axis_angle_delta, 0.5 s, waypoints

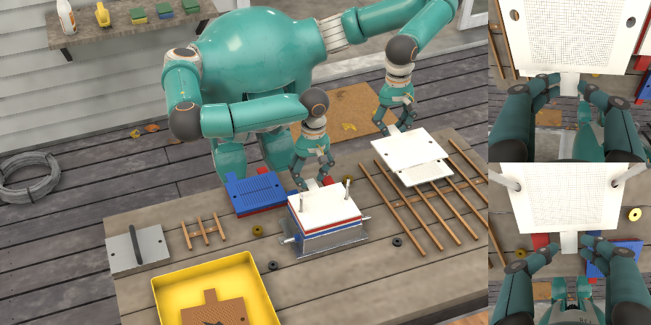R 474 0 113, 6 -3 -100, 1 -100 3, 32, tips 0 -25 145, 12 24 147, -12 24 147. L 455 234 197, 3 3 -100, 0 -100 -3, 21, tips 0 19 145, 12 -19 146, -12 -19 146. Base. Camera 1437 -438 1146, -71 19 -68, 31 95 -5

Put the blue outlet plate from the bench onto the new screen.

right position: -1.8 -2.9 1.6; rotation: 0.09 0.02 -1.00 14.2; gripper: 9.3; thumb: 0.0 -3.3 0.0; index: 0.0 3.4 0.0; middle: 0.0 3.4 0.0
left position: 0.0 0.0 0.0; rotation: 0.04 -1.00 0.00 0.1; gripper: 0.6; thumb: 0.0 -3.1 -1.5; index: 0.0 2.7 -1.3; middle: 0.0 2.6 -1.2
base: 0.0 0.0 0.0
